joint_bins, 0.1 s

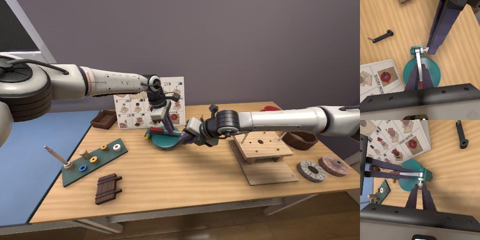R joints 87 44 -103 115 -121 45 105, 497 -56 77, 42 44 -80, -24 -79 -56, 15. L joints 103 3 -127 58 -44 60 113, 558 -8 80, -3 -25 -97, -96 26 -4, 12. Torso joints 325. Base. Camera 149 -8 521, 74 -7 -67, -10 -100 0

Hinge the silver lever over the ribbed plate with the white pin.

128 128 128 126 130 127 125 0 128 128 128 128 128 128 128 0 128 128 128 128
